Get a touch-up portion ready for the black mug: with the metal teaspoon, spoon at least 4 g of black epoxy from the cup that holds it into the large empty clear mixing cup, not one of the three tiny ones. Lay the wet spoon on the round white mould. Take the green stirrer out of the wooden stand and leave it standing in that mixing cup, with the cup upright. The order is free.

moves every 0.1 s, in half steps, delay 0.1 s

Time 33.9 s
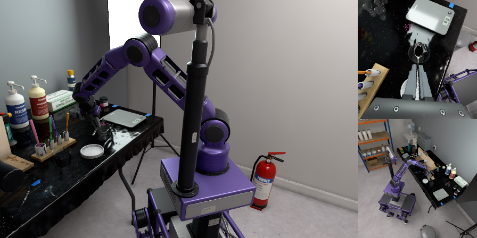C525 R412646524504586551600500492005e471538459

hold
hold
hold
hold
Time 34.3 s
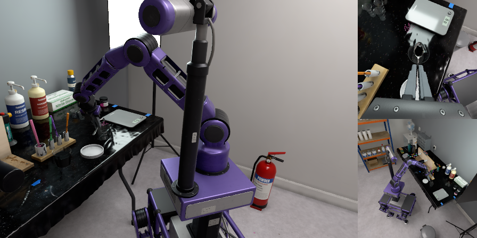C525 R412646524505586551600500492005e471538459

hold
hold
hold
hold
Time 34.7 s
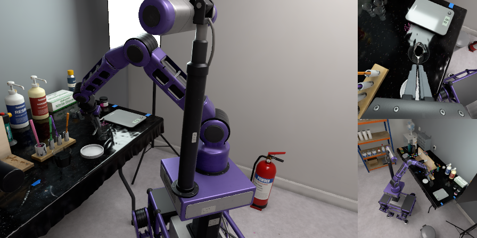C525 R412646524505586551600500492005e471538459

hold
hold
hold
hold
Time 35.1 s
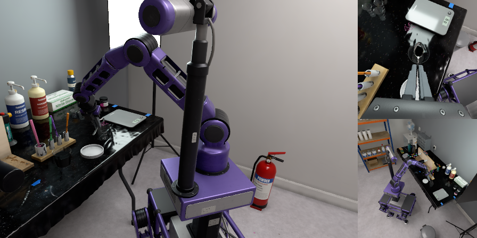C525 R412646524505586551600500492005e471538459

hold
hold
R500500500498500501500
R500498500493500501500
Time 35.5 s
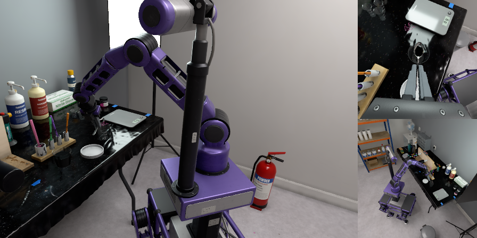C525 R412646524504586551600500492005e471538459

R500496500484500500500
R500492500473500502500
R502488499461500504500
R501486502453500504500
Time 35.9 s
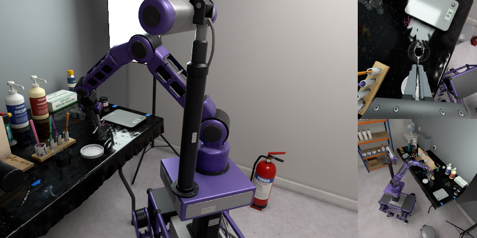C525 R412645523503593537600500492005e473537465

R500488503450500504500
R501488504449500505500
R502486506449500505500
R502488509449500505500
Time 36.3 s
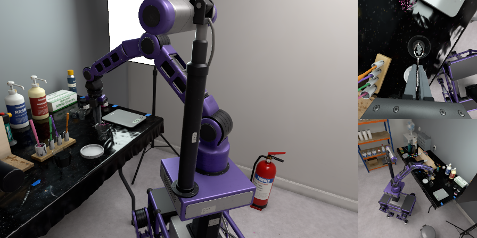C525 R412642524500600502600500491005e480538483

R504490510449500505500
R503492513449500505500
R503492513449500505500
R503494513451500505500
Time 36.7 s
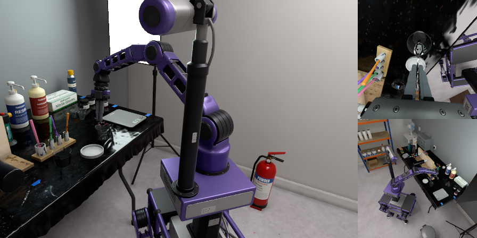C525 R412640526497593464600500492005e482549500

R503496513456500504500
R502498511467500502500
R501500507480500501500
R501500502490500501500
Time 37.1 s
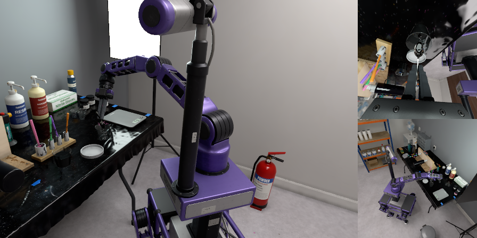C525 R413639529494579439600501492005e482566513

hold
hold
R500500500
hold
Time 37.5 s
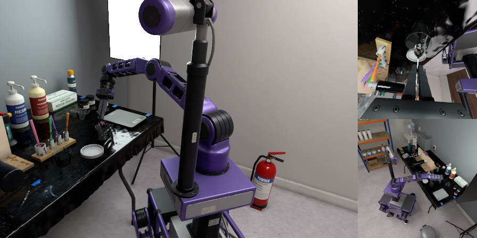C525 R413639529494578437600501492005e482569514

hold
hold
hold
hold
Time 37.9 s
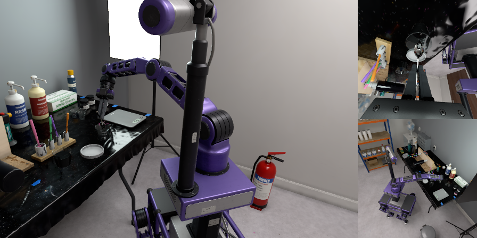C525 R413639529494578437600501492005e482569514

hold
hold
hold
hold
